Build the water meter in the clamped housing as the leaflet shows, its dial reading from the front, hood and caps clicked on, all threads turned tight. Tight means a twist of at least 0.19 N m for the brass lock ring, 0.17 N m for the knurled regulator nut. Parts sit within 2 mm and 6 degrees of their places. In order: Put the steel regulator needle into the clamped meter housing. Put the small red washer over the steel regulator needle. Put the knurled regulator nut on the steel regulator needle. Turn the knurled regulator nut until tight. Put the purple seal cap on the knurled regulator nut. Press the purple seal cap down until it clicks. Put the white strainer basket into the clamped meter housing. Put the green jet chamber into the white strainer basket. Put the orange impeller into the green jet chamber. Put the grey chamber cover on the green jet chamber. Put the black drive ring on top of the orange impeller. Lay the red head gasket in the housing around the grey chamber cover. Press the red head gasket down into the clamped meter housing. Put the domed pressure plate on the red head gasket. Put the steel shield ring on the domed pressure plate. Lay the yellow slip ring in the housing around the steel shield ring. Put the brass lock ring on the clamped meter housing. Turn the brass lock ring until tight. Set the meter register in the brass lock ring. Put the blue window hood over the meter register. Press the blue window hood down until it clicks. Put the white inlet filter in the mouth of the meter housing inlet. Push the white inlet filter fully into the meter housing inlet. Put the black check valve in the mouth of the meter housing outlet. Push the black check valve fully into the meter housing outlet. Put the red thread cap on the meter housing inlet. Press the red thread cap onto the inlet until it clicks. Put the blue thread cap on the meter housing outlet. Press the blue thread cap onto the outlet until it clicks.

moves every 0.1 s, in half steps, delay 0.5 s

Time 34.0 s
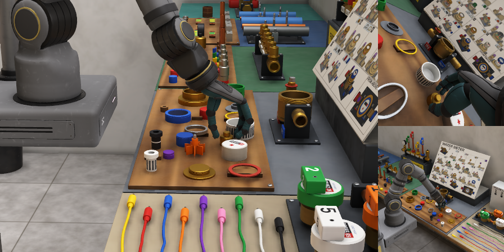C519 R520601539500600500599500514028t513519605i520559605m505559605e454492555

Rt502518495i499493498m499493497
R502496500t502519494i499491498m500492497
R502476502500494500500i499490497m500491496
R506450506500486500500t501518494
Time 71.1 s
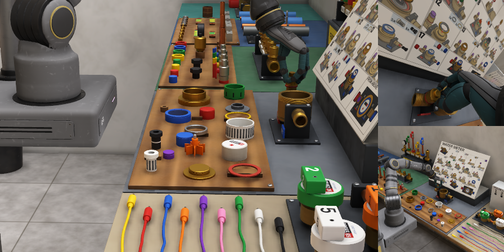C519 R557584578498600502576503435001t507532603i520552604m504539603e463509605

R509500516
hold
Ri499491497m500492496
Rt510516494
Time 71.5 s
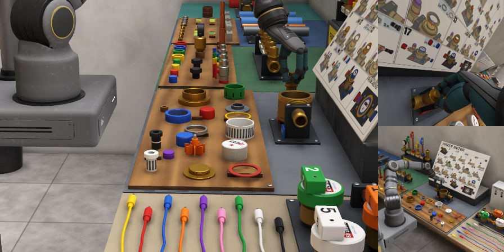C519 R556583578498600502559503419001t506532603i520551605m506540604e465515610

R502500500500500500500
Rt509517494
R504500504
hold
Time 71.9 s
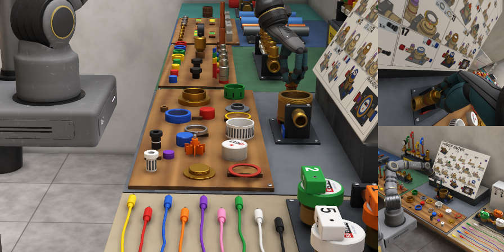C519 R557583579498600502557503418001t504533602i519551605m504541604e466516611

R502500500500500500500m498492496
hold
hold
hold
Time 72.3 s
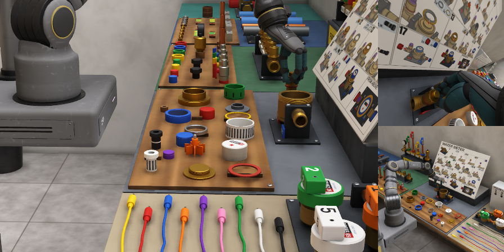C519 R556583578498600502556503417000t506533603i520550605m507540604e466516611

R504500502t507516493i499492498
R502500498500500500500
Rm497493496
R502500500
Rt506514493
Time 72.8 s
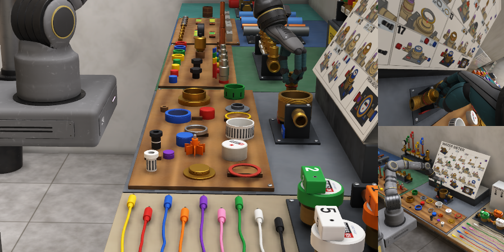C519 R556583578499600503555503417000t508533603i519549604m507540605e465516611

Rt506512494m502494496
hold
Rt504507496i499496498
R507500514498496502500t503500499i500500499m502498498
R513500525498494504500t501486504i500507501m503511502
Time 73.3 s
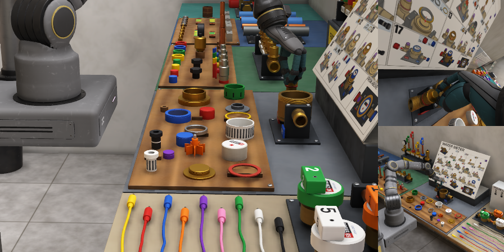C519 R556583577499600503555503417000t510538601i519546604m502540605e465515611

R513500527498480504500t501476505i501513501m502520502
R513498527498462502500t501473505i501512501m501520501
R509500524500438502500t504470506m501513500
R503504522500420500500t507483507i500498500m501497500
R503504512500418500500t508498503m501496500
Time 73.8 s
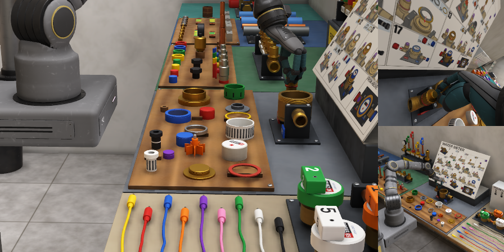C519 R556583577499600503555503417000t512542598i519547604m503541604e465515611

R502502500500426498500t502503500i500496500m500495500
R500498498500448498500i500496500m500495500
Ri500501500m500495500
Rt500499500m500494500
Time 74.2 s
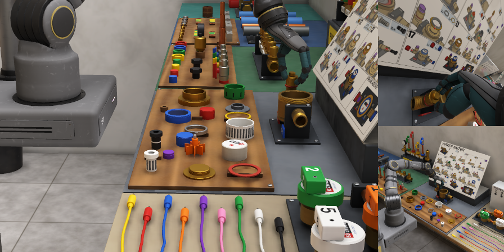C519 R557583580498600502570503429027t508520603i520559605m505561605e465513609

Rt500506499i499496499m500496498
Rt501512497i499493498m499494496
Rt501516496i499491498m499492495
Rt501512497i499493498m500493497
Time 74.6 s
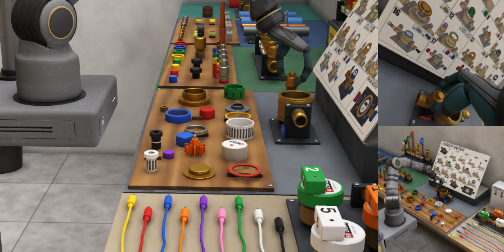C519 R558584580498600501591503459022t513521604i520555605m505554606e463504599

R500498500500508500500
R500498498500518500500t502512497
R500498500500532502500
R500498500500544502500t502514496i499493498m499492496
R500498500500550502500t502515496i499492498
